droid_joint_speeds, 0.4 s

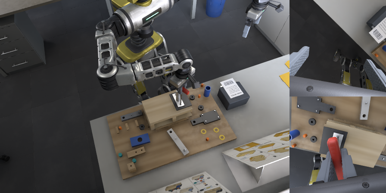R joints 99 33 -93 100 -83 91 60, 441 -113 251, 1 0 -100, 11 -99 0, 16. L joints 134 63 -127 97 108 -90 37, 431 364 310, 1 0 -100, 17 -99 0, 110. Torso joints 441. Base. Camera 833 -533 1109, -47 27 -84, 62 78 -10

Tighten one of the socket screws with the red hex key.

[0.08, -0.01, -0.10, 0.00, 0.04, -0.06, 2.22, 0.90, 0.00, 0.00, 0.00, 0.00, 0.00, 0.00, 0.00, 0.00, 0.000, 0.000, 0.000, 0.000]
